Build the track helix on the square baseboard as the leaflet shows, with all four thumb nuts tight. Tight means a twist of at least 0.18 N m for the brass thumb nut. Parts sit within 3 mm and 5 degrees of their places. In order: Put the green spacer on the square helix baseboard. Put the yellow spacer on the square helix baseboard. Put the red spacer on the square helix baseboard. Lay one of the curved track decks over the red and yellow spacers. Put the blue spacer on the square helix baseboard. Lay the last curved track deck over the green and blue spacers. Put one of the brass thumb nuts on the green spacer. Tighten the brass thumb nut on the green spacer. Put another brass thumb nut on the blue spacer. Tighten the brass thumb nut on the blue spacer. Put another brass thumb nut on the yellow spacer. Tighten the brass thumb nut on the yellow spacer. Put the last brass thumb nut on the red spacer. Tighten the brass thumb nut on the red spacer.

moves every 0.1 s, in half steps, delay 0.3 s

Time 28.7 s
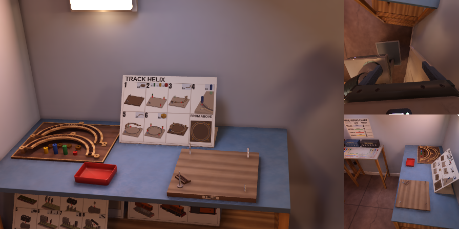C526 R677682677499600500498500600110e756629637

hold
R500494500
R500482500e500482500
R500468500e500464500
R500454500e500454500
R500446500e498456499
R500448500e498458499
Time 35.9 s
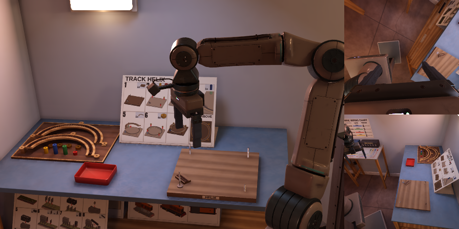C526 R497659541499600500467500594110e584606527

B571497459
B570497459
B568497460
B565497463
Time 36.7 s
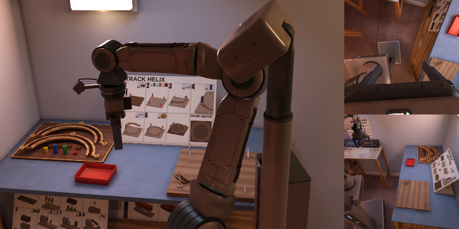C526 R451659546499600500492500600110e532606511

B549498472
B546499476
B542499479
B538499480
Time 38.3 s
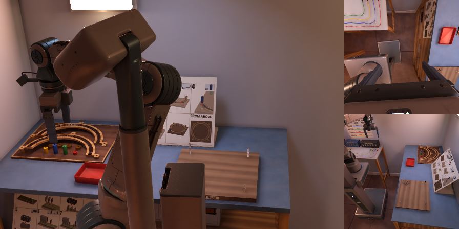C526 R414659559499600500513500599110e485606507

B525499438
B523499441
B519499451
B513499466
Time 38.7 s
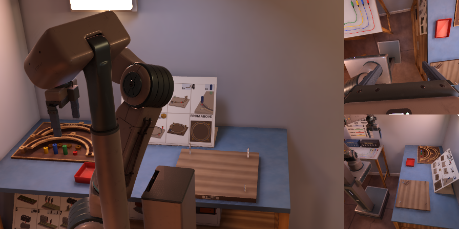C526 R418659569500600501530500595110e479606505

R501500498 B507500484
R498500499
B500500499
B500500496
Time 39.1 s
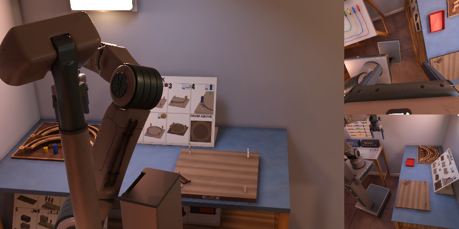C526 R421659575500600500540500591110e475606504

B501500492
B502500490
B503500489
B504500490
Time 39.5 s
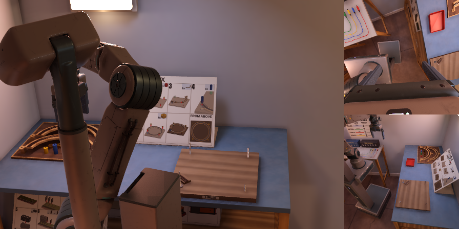C526 R421659575500600501541500591110e475606504

B505500489
B505500488
B505500487
B505500486
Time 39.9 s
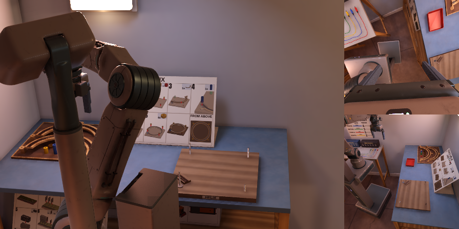C526 R422659576500600501544500590110e474606504

B506500485
B506500484
R500500500 B506500484
B506500483
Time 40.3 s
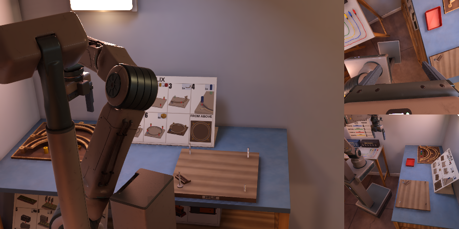C526 R424659578500600501547500588110e472606504

B507500483
B507500482
B507500482
B507500482
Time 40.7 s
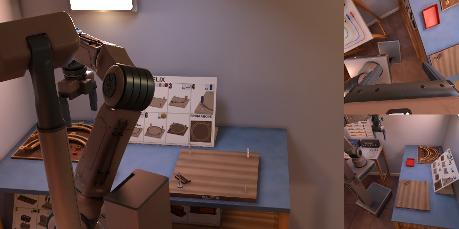C526 R426659580500600501552500586110e470606504

B507500482
B507500482
B506500483
B506500484
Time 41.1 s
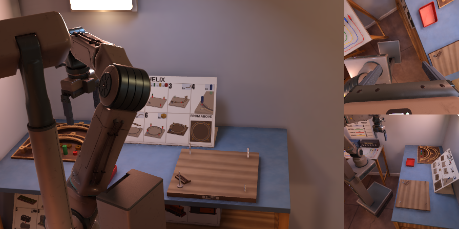C526 R428659583500600501556500583110e468606504

B506500484
B506500484
B506500485
B505500487
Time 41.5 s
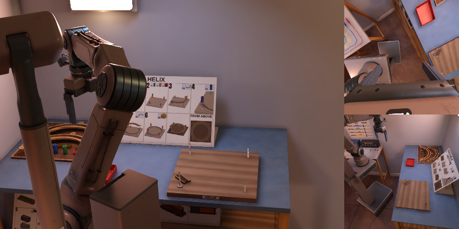C526 R430659585500600501560500580110e466606504

B504500488
B504500489
B504500490
B503500492
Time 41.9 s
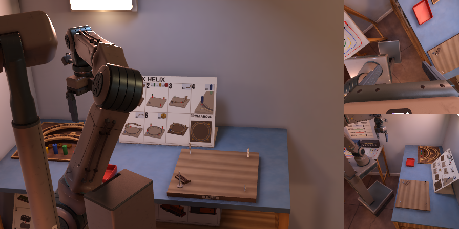C526 R431659586500600501563500577110e465606504

B503500493
B502500494
B502500496
hold
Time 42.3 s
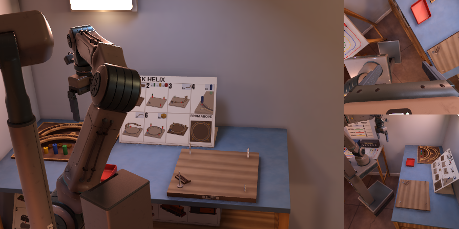C526 R433659587500600501565500576110e464606504

hold
hold
hold
hold
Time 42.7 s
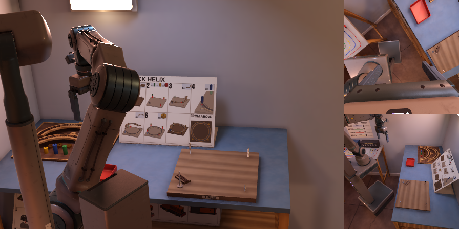C526 R433659588500600501566500575110e463606505

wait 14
B499500496
B495500485
B491500471
B486501457
R503500500 B483501445
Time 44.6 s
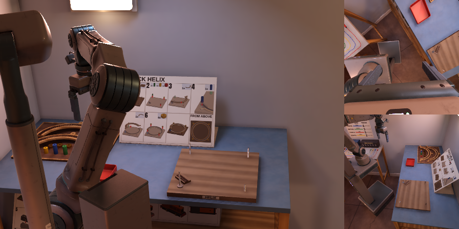C526 R433659587500600501566500575110e464606504

B480501436
R501500498 B478501430
B476502425
B475502422
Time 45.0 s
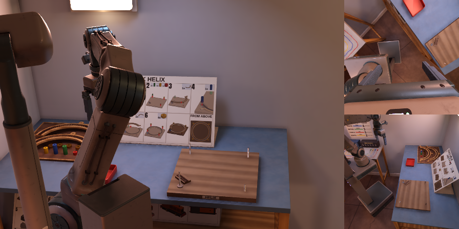C526 R450659582500600501576500565110e469606494

B475502423
B476502427
B478502432
B481501441
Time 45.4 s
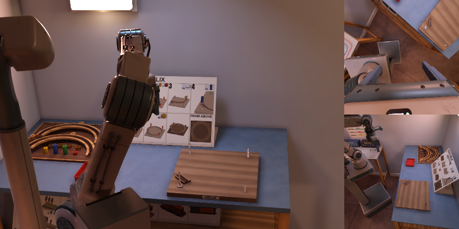C526 R474659569500600501588500547110e474606479

B484501451
B488501462
B492501475
B496500489
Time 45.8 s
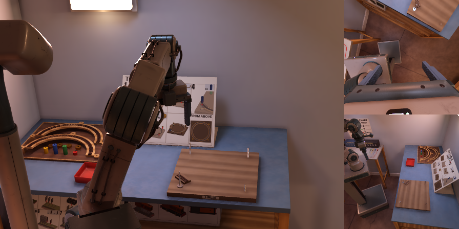C526 R493659553500600501596500529110e475606466

R497500503 B504500497
B516500496
B529500492
B541500486
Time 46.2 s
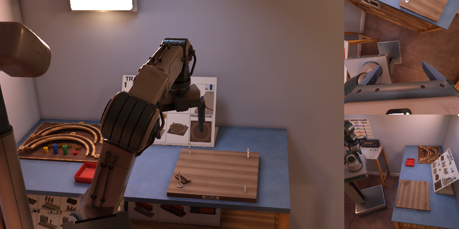C526 R498659547500600501597500523110e475606463

B550499483
B558499480
B563499480
B565499480
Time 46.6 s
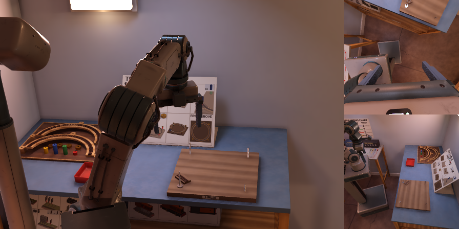C526 R497659559500600501598500521110e471606478

B564499480
B560499481
B554499484
B545499486
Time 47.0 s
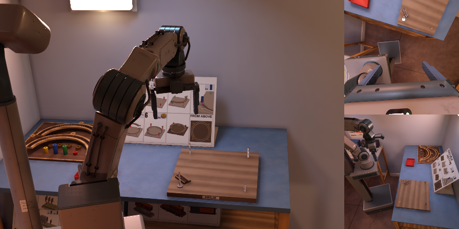C526 R496659583500600501599500515110e465606503

B534500490
B521500495
B509500497
B505500490
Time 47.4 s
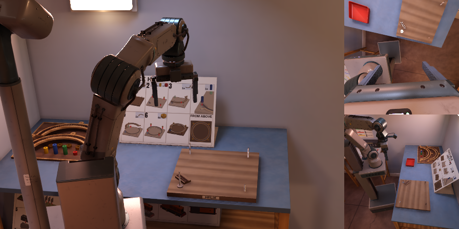C526 R496659602500600500600500510110e462606522

B509500475
R502500501 B516499456
B522499441
B525498435
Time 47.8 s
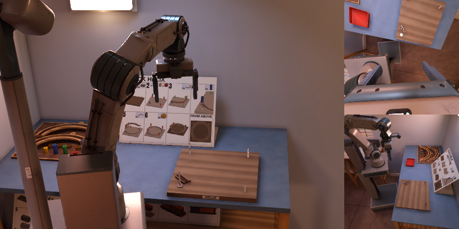C526 R497659604500600501600500508110e461606525

B524498436
B521499443
B517499457
B510499473
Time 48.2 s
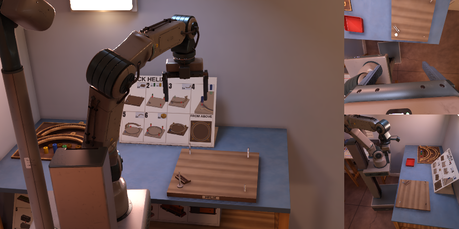C526 R507659603500600501600500490110e457606530

hold
R498500499
hold
hold
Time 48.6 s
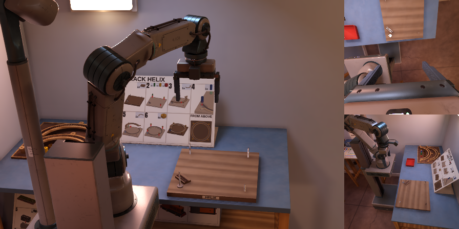C526 R514659601500600500598500479110e456606533

hold
hold
R477506517500498500496 B500500500
R450514539500494500488
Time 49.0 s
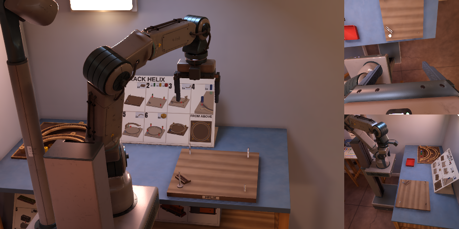C526 R513659601500600500598500479110e456606533

R427522556500492500500
R415526567500490500493
R409530572500488500500e501492517
R406530572500488500493e506492524
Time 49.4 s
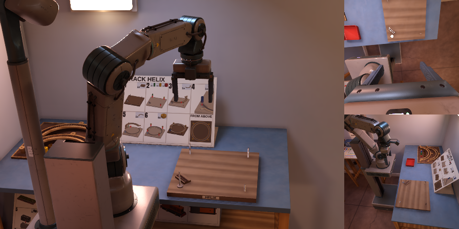C526 R506661606501600500598499482098e455606534

R406530572502488501500
R406532575502490501492
R406534575502490501500
R407534573502488501493
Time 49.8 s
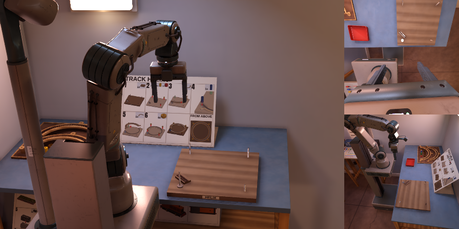C526 R487668621501600500600499491084e455604539

R407534573502488501500
R407534573500488500493
R407536573500488500500
R407538573502488501492
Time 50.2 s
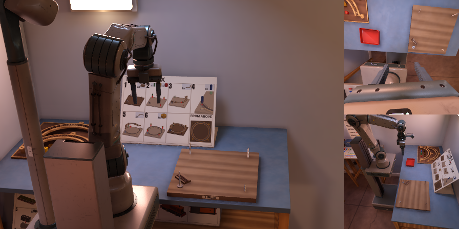C526 R466675636501600501600499499069e453600552

R407538573502490501500
R409538575502490501493
R409542575502488501500
R410544573502488501493
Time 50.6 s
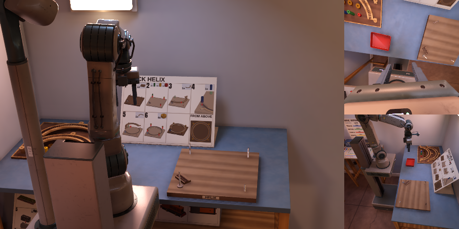C526 R446683651501600500600499507054e446597570

R410544570502488501500
R410546570502488501492
R412550572502488501500
R412552572502488501500e436532583
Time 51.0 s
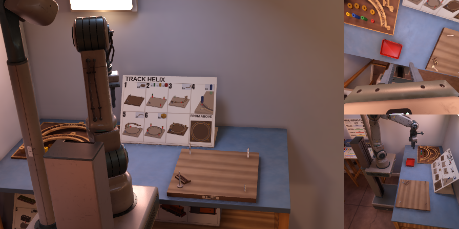C526 R427692666501600500599499515040e436598588

R414554571502490501500
R414558569503490500500
R418564567503488500500
R421568567502488501500
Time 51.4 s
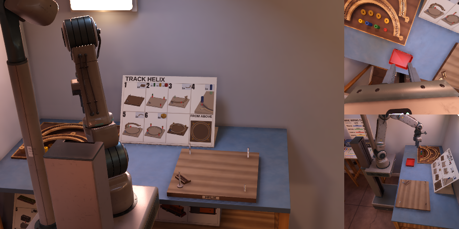C526 R407703680500600500597500524032e423605606

R424576564502488501500
R429584558502488501500
R438592550502488501500
R451598542502488501500
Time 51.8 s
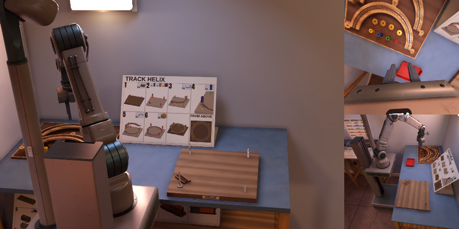C526 R390717694500600500595500531032e411617622

R468590528502490501500
R484574515502492501500
R495542506
hold
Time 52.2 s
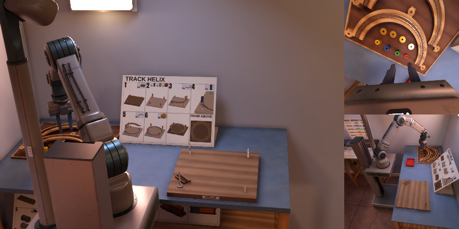C526 R377737703500600500592500540032e403631635

R502500501501500498500
hold
R499500502500500500500
R499502502
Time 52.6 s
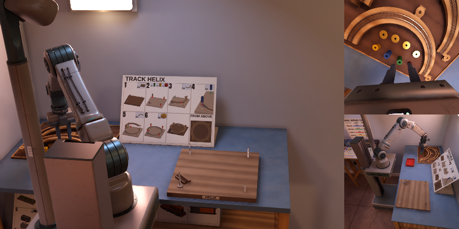C526 R376744704500600500591500542032e402634637

R494520498
R488540495
R491554495
R497552497
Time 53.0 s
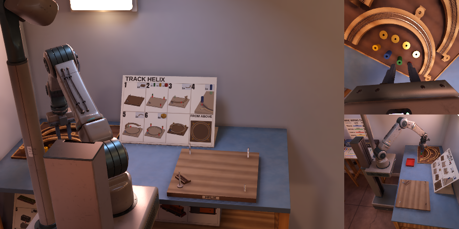C526 R376745704500600501591500542032e402635638

R500532500
R500510500
hold
R501500498500500500468
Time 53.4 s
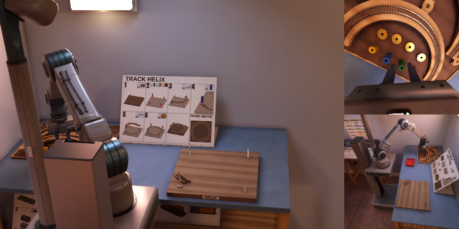C526 R374755703500600500591500542032e399640641

hold
R500500500
hold
hold
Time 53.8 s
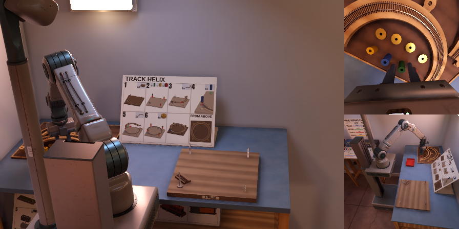C526 R374756703500600500591500542017e400640641

hold
R502468501500502500500
R506436500
R529410494500506500500
R556406490500510500500e533436459
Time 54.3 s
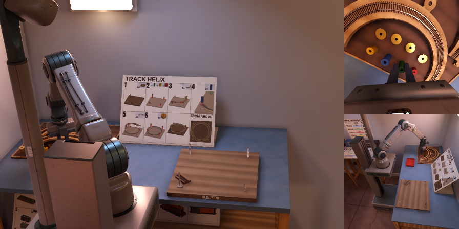C526 R374754704500600500591500541017e400639640

R586422487500512500500
R605446483498512499500
R618466483498512499500
R622480481500510500500
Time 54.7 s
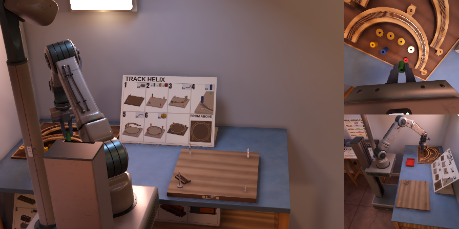C526 R385735702500600501593500536017e407626632

R623490480500510500500
R623496480500512500500
R622500481498512499500
R622500481498512499500
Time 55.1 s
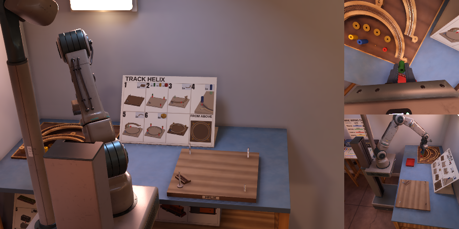C526 R411730699500600501596500528016e420618628

R622500481500510500500
R622500481500510500500e545492497
R623500480500512500500e543496500
R621500480500512500500
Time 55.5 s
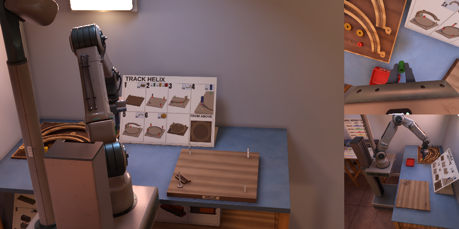C526 R437730695500600501598500520016e431615627

R622500481500512500500
R622500481500512500500
R622500481498512499500
R622502481498510499500
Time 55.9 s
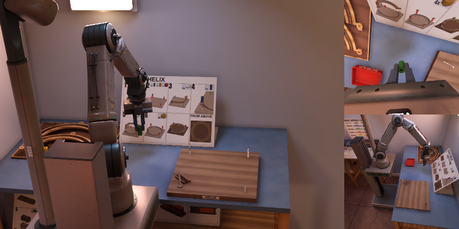C526 R464730691500600501599500511016e441614628

R624504483501510498500
R619510482501512498500
R599516483500510500500
R571520488500508500500
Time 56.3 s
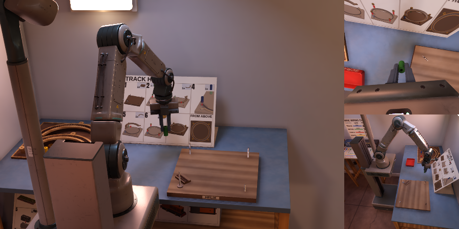C526 R490731688500600500600500503016e453617630

R539514494
hold
hold
hold
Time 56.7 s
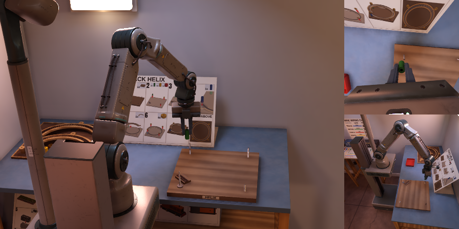C526 R507734686500600500600500497016e462621632

R503510503
R505518507
R505522507
R503518503
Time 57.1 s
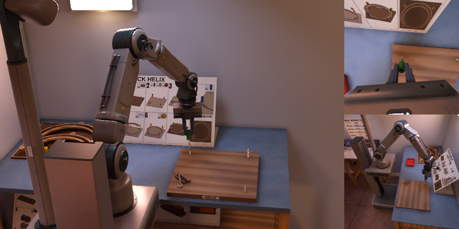C526 R507735686501600501600499497016e462621633

R500516500
R498516499
hold
hold
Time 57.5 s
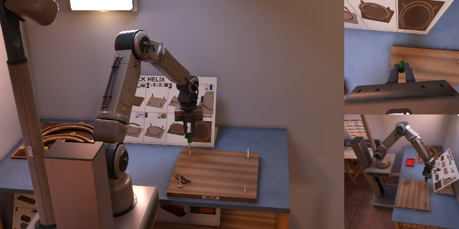C526 R507739687500600501600500497016e464624635

hold
hold
R500524500
R500546500
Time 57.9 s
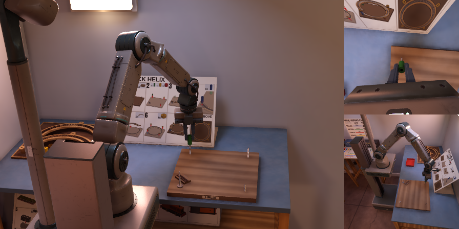C526 R507740686501600501600499497016e464624635

R500556500e509530526
R500550500
R500532500
hold
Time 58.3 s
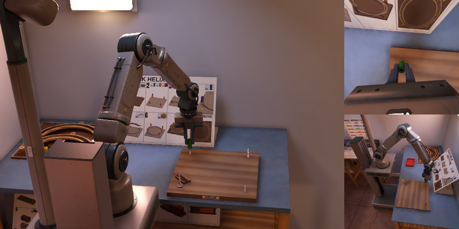C526 R507748687500600500600500497016e465628639

hold
hold
R500500500500500500516
hold
hold
